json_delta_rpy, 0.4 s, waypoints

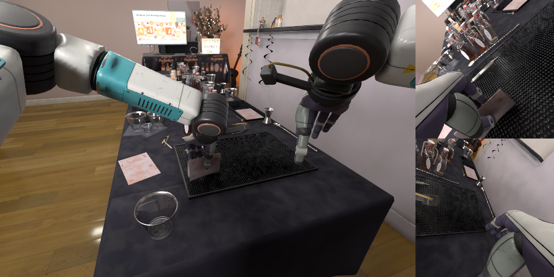R 573 14 204, 0 0 -100, 100 0 0, 93, tips 15 -10 122, 21 103 119, 4 105 123, -13 105 119, -28 101 98. L 604 254 60, -1 -1 -100, -74 -67 2, 9, tips 15 -35 123, 21 -60 122, 4 -57 123, -13 -57 120, -28 -59 108. Camera 183 40 401, 79 39 -48, 44 -90 0

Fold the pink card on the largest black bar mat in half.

{"right": {"position": {"x": -0.3, "y": -0.6, "z": 0.7}}, "left": {"position": {"x": 1.9, "y": 0.8, "z": 2.0}, "rotation": {"roll": -3.8, "pitch": 4.0, "yaw": -0.2}, "grip": 0.00, "thumb": {"thumb_x": 1.2, "thumb_y": -15.2, "thumb_z": -6.6}, "index": {"index_x": -1.0, "index_y": 8.9, "index_z": -2.5}, "middle": {"middle_x": 0.0, "middle_y": 6.5, "middle_z": -1.6}, "ring": {"ring_x": 0.0, "ring_y": 6.0, "ring_z": 0.0}, "little": {"little_x": 0.0, "little_y": 6.0, "little_z": -1.0}}}
